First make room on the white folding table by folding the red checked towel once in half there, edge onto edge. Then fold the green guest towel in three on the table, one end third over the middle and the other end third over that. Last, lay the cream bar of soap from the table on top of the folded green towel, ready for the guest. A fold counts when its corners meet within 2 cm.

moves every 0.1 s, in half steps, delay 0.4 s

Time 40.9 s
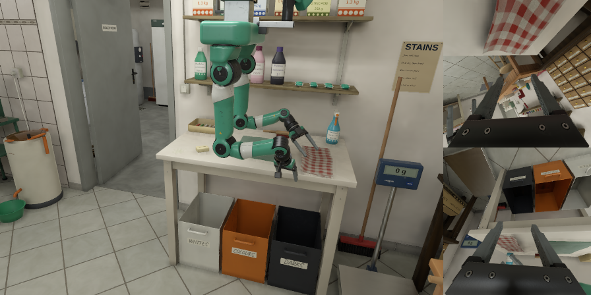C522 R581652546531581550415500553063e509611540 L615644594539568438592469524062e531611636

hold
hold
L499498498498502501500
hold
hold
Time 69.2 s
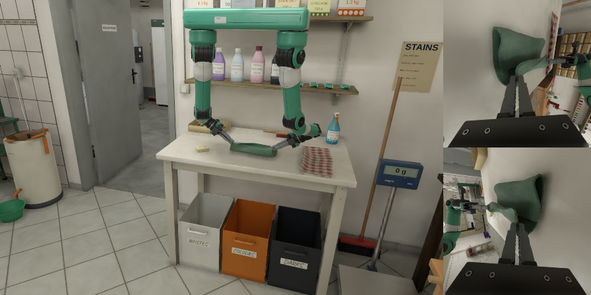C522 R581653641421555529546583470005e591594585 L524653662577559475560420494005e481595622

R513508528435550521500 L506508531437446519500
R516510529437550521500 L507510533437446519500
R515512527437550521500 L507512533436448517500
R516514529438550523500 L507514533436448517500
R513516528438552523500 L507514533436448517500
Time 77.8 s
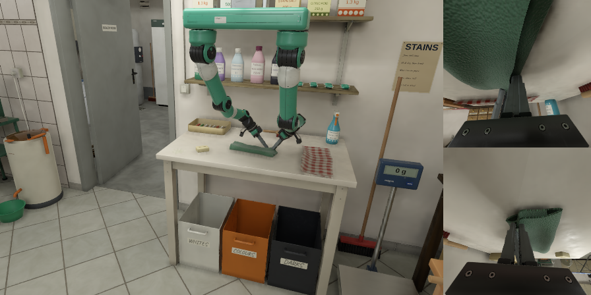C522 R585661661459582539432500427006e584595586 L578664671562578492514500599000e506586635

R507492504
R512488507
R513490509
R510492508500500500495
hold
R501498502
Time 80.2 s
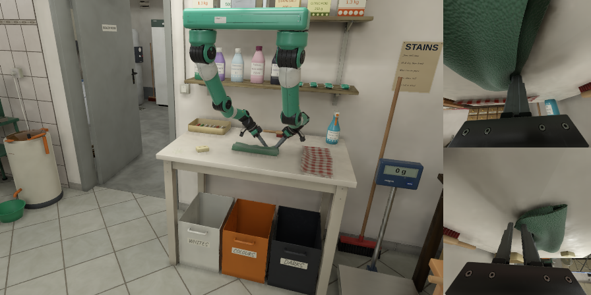C522 R592661668458582538432500426017e590591595 L578664671562578492514499599000e506587635

R508452490
R514434482500500500534
R515434478
R513448478
R507468486500500500500
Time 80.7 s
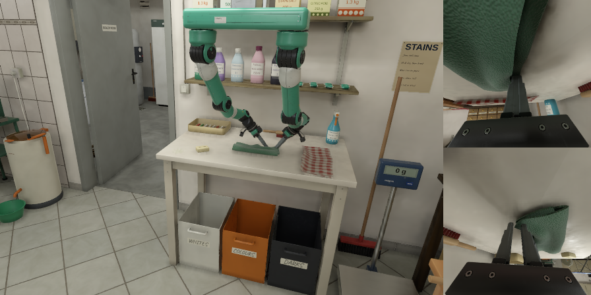C522 R593660668458583538432500427016e590591595 L578664671562578492514499599000e506587635

hold
hold
R499500498
hold
L498502499
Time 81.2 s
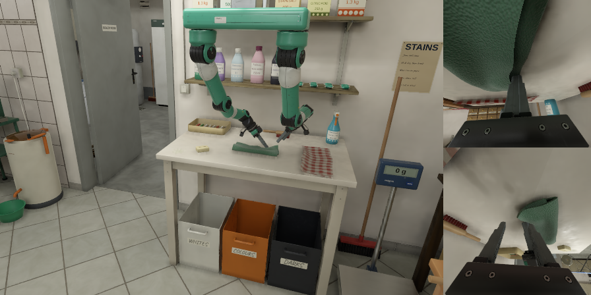C522 R595649665459583539432500427050e589593590 L578664671562578492514499599000e506587635

R500500500 L495486503
L487468512498500501510
L468450521
L449440528500500500527
L422440533
L402442536500502500529
L386452540501504502500
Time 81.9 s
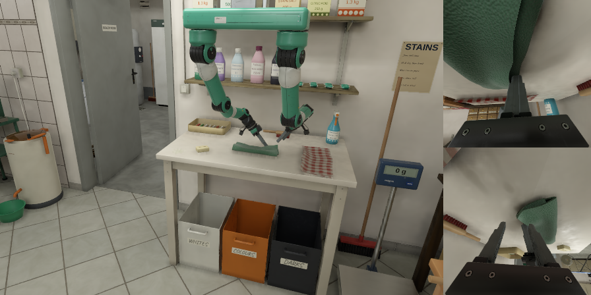C522 R595649664459583539432500427050e589593590 L577661672562578492514500599000e505587634

L380464540501508502516
L375474537500514506500
L373480535500522508514
L370484534501530512500
L376488530503532512500
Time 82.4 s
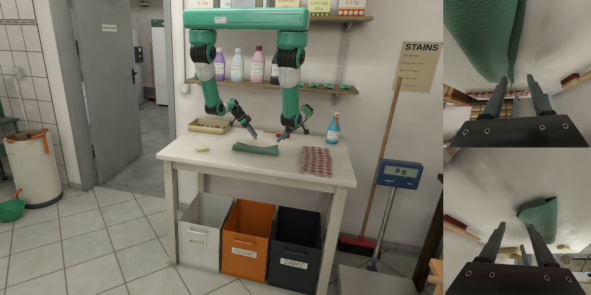C522 R595649664459582539432500427050e589593590 L559649680562578491515499599050e495591632

L410494521503524510500
L453498510
hold
hold
hold
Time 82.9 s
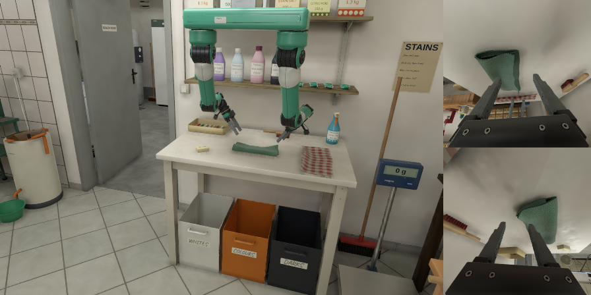C522 R595649664459582539432500427050e589593590 L532645687555582482532499595070e488589639

R484502471503486497496 L493504456504498499488
R470502440507472494493 L487506412508496498476
R457508414509460494500 L482516375512494497500
R456510412511458493500 L484522374512496497488
R463514431511462493500 L489530395511500495500
R471520446509468494500 L491538420509504496500
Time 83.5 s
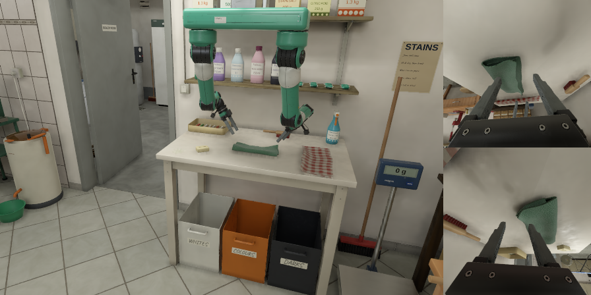C522 R594649663458582538435502424043e587594588 L528645685553583482534498594061e486591634

R484536471507476494500 L496550453510508497500
R493550489505484495500 L501560481508510498504
R498554501503492497500 L505558503
R501548504 L505550513500504500500
R502540506500498500500 L504538515
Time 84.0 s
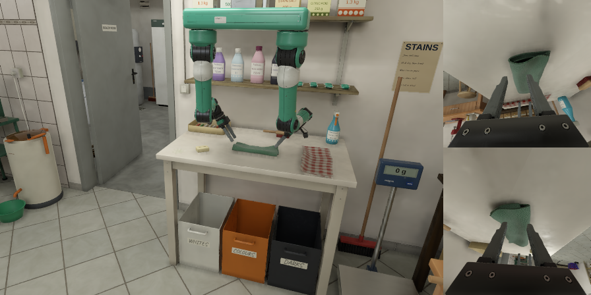C522 R587651647453582532456510411043e582596579 L525650663555583489533490594042e483596611

R502532508500496500488 L504532514498500501487
R503522512501494498500 L504520514502502499500
R506510515505492497476 L504510515504504499474
R508502514503488497500 L504502515506504500500
R507500513501484498500 L505502513
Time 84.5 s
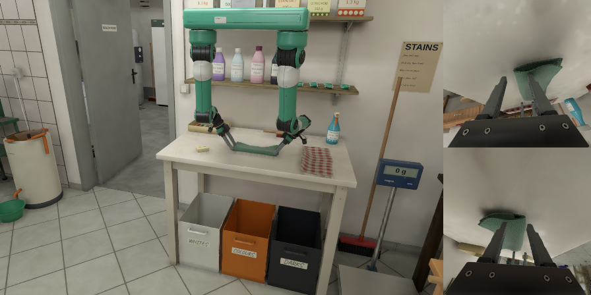C522 R586662647452582530464513408043e583596581 L526662662555583489537488592046e483596612

R507500511498488501500 L505500511501502502500
R504498507496494501509 L504498507496500501510
R500492500493502504500 L501490502494498502500
R499482496491506504516 L497480497492494502517
R501454496489506505500 L496454501488490503500
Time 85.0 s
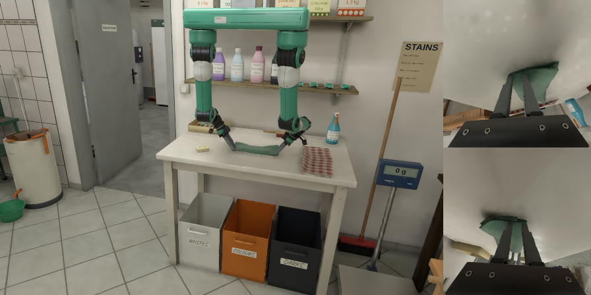C522 R587663649451582528472515405020e586594585 L527664665555583490539485591019e484596615

R508430500489506505507 L494432510486488504508
R515426509489506505500 L494426526486490504500
R520438520489508505506 L497438542488492503507
R527458547491508504500 L504458569490494503500
R532470568493508504500 L508472587492496502500
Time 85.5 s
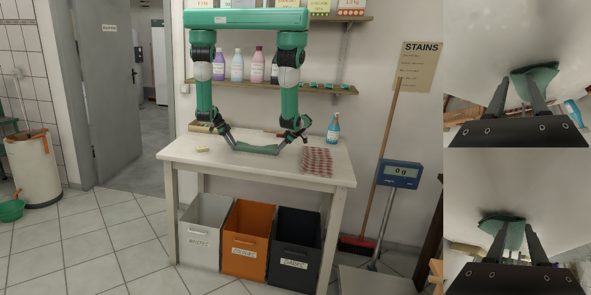C522 R587660649449582524470510405036e587594586 L527660665554583487537490592036e484596616

R526484559495506503500 L509484572494498502500
hold
hold
hold
hold
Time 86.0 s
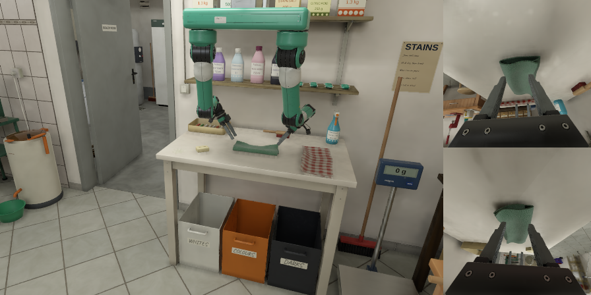C522 R592648656448583521465502406049e592591594 L527648676553583484531499595049e485593628

R491514465508500506489 L519514508500500500467
R483528434516500512485 L537528513500500500460
R478544425520500520500 L541542514500500500460
R482548447521500524500 L530546511500498500460
R488550476514498523500 L514548513502498499467
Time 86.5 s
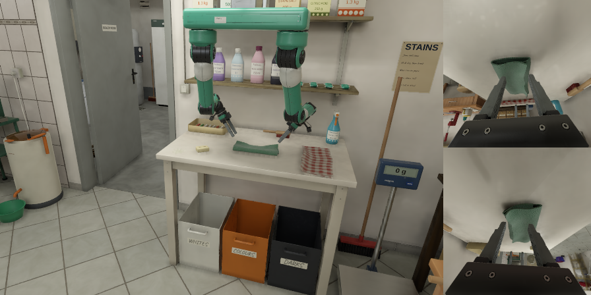C522 R594647660447582521463500407049e594589598 L527647681553583483531500595049e486591633

R492550492509498520500 L503550512
R494542502504498515500 L497548511
R494534502 L494544510
R498522501 L496528507
hold
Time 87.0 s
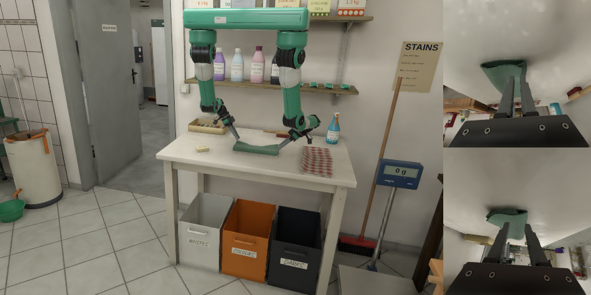C522 R590656649437571530463507407034e592593588 L534655683553583483530501595004e489589638

L499504502
hold
hold
hold
R498504499502496499500
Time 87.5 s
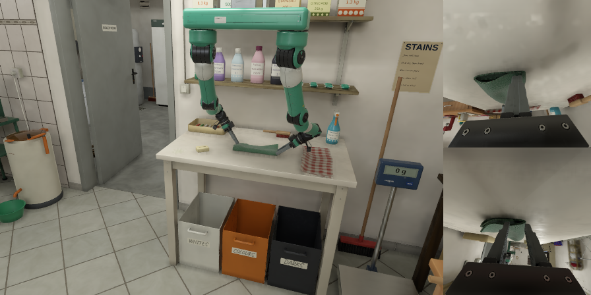C522 R589662649431566531464506407034e597590592 L533663685554583483530500595000e489587642

R496508499502494499500
R496510499500492500500
R498508499498494501493
R499506496
R498504494500500500490
R497502490502500499490
R496500491502500499490
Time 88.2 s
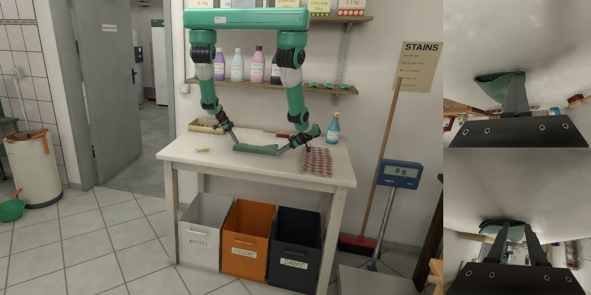C522 R589664649431566529467506406034e598590594 L533663685554583483530500595000e489587642

R496500491
R496500493502500499497
hold
R501498496500500500504
R505490497
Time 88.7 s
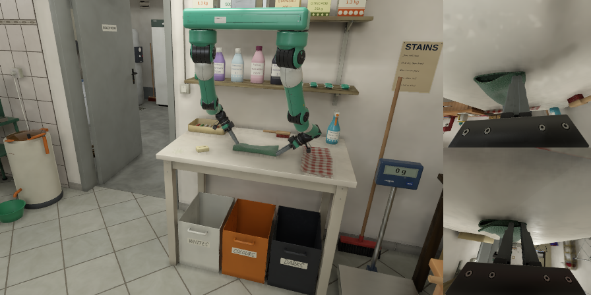C522 R589664647431566529467507406014e598590593 L533663685554583483530500595000e489587642

R511478495496500499515 L500498500
R514464496493500496500 L500488500
R515454500489500490509 L500476500500500500510
R512452507488500487500 L499464498500500500507
R511454518488502485508 L497458497500500500526
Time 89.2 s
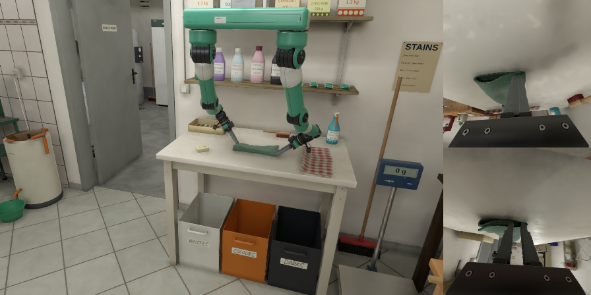C522 R589662646431566529467507406026e597591591 L533663685554583483530500595000e489587642

R513458534488504485500 L487452491
R516462552490504484505 L478450487500500500540
R521466573492504484500 L468448481500502500536
R521470581492502486500 L465450478
R516480562 L473464484
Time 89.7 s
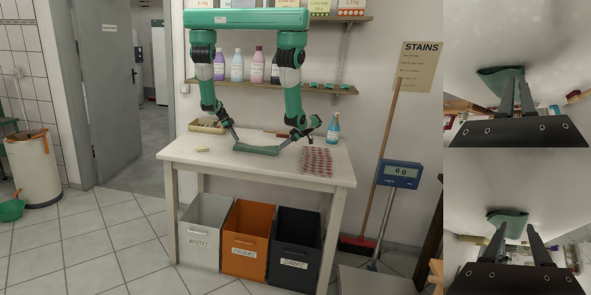C522 R592654647437574524467503406044e593592589 L533657685553583484530500595016e489588639

R509490533 L485482491498500499500
R502498508499500498500
hold
hold
R489504507500500500476
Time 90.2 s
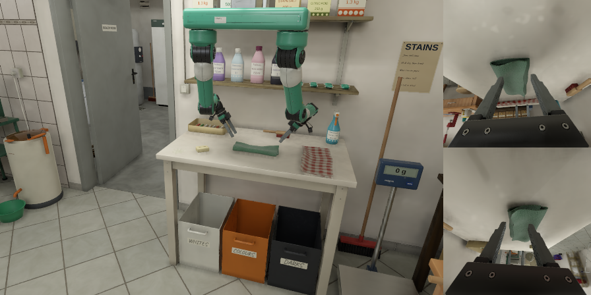C522 R596647662445581520465500406049e597587600 L526647681553583484530499595060e486591633

R476510512500500500460
R471516516
R475522515500502500465
R485528514
R495534514500500500488
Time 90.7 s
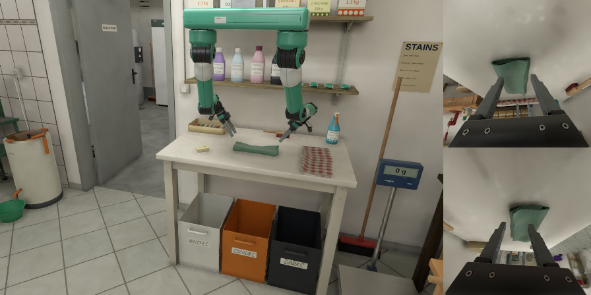C522 R595648662446581520465500406048e597587601 L526647681554583483530500595060e486591633

R501538512
R505542511
R506542509
R508538508
R510532508
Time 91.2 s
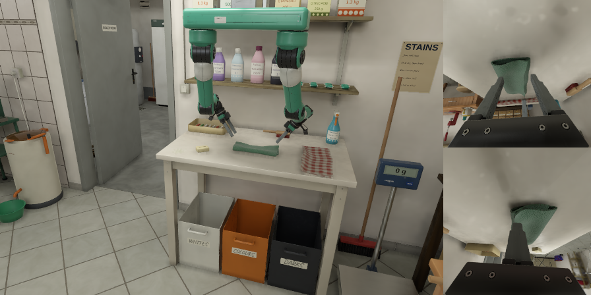C522 R591653666445581520465500406000e596587603 L526647681554583483530500595060e486591633

R508524508
R508500506
R505474503500500500510
R508452498500502500508
R508442492500500500530
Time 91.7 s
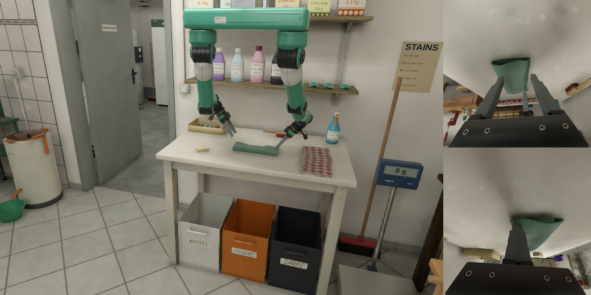C522 R592661667445581520466500406000e600582609 L526647681554583483530500595060e486591633

R511436479
R513436472
R512452474
hold
hold
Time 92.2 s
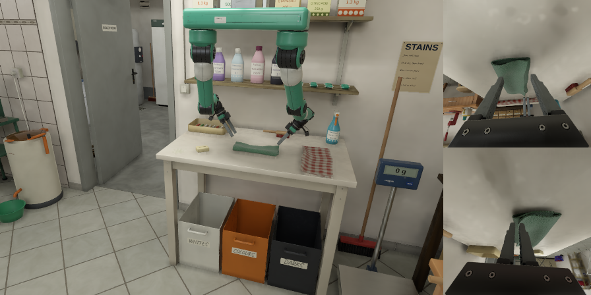C522 R594654667446581521465500406006e599583607 L526647681554583483530500595060e486591633

hold
hold
hold
hold
R484504519497496490486 L543506499500500500473
R468508537494492483478 L586514498500500500460
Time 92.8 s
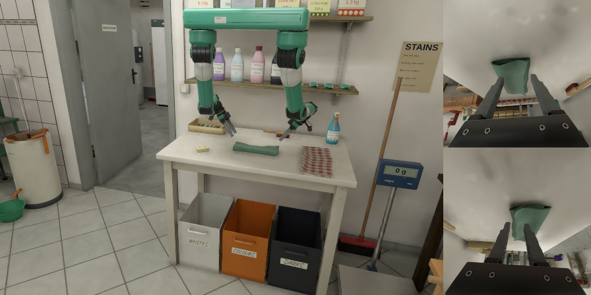C522 R596647664446581520465500406030e597586602 L526647681554583483530500595060e486591633

R459516548492490477500 L613522497500500500460
R462524545494492477476 L609530498500500500465
R471534530495494481500 L588538496
R479542522496496485500 L569546496500500500487
R487550512497498488500 L548552496
R493556506498500492500 L534556495
